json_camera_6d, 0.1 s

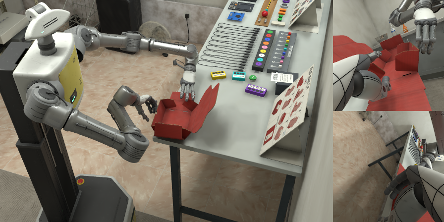R -87 19 2053, 39 77 50, 38 -63 68, 47, tips 13 19 134, 25 82 136, 7 82 136, -12 83 131. L 84 -70 2167, -20 94 27, -4 -29 96, 71, tips 24 -76 115, 36 -158 101, 6 -168 108, -25 -162 98. Base. Camera 2240, -4 -74 -67
{"right": {"position": [-0.087, 0.019, 2.053], "rotation": [-0.840, 0.074, 0.538, 0.379, -0.629, 0.679], "gripper": 0.047, "thumb": [0.013, 0.019, 0.134], "index": [0.025, 0.082, 0.136], "middle": [0.007, 0.082, 0.136], "ring": [-0.012, 0.083, 0.131]}, "left": {"position": [0.084, -0.070, 2.167], "rotation": [-0.979, -0.182, -0.094, -0.038, -0.287, 0.957], "gripper": 0.071, "thumb": [0.024, -0.076, 0.115], "index": [0.036, -0.158, 0.101], "middle": [0.006, -0.168, 0.108], "ring": [-0.025, -0.162, 0.098]}, "base": [0.000, 0.000, 0.000]}

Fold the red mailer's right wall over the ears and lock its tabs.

{"right": {"position": [-0.082, 0.019, 2.052], "rotation": [-0.840, 0.074, 0.538, 0.379, -0.629, 0.678], "gripper": 0.047, "thumb": [0.013, 0.019, 0.134], "index": [0.025, 0.082, 0.136], "middle": [0.007, 0.082, 0.136], "ring": [-0.012, 0.083, 0.131]}, "left": {"position": [0.076, -0.067, 2.172], "rotation": [-0.979, -0.181, -0.094, -0.038, -0.288, 0.957], "gripper": 0.071, "thumb": [0.025, -0.076, 0.115], "index": [0.036, -0.157, 0.101], "middle": [0.006, -0.168, 0.108], "ring": [-0.025, -0.162, 0.098]}, "base": [0.000, 0.000, 0.000]}
